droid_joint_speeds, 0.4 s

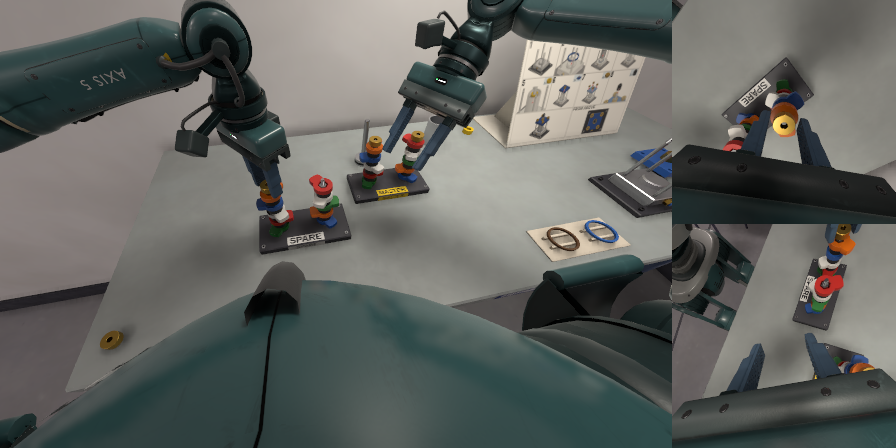R joints 120 57 -115 102 141 -82 98, 394 -192 194, -29 50 -82, 87 50 0, 54. L joints 95 24 -83 102 -84 97 -153, 417 47 148, 1 -1 -100, 79 62 0, 37. Torso joints 359. Base. Head -11 53. Camera 102 -15 427, 58 -12 -80, -20 -98 0

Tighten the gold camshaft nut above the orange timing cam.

[0.00, 0.00, 0.00, 0.00, 0.00, 0.00, 0.00, 0.51, 0.05, 0.00, -0.05, -0.01, 0.05, -0.04, 2.17, 0.67, -0.001, 0.000, 0.000, 0.000, 0.00, 0.00]
